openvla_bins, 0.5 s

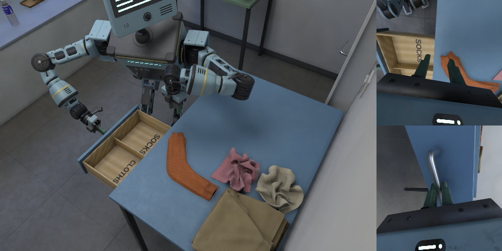R -438 53 1600, 78 63 -4, 29 -42 -86, 12. L -63 -80 1402, 2 64 77, 74 51 -44, 42. Base. Camera 1962, -3 -63 -77

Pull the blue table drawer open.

120 124 132 128 128 128 0 128 128 128 128 128 128 98 128 128 128
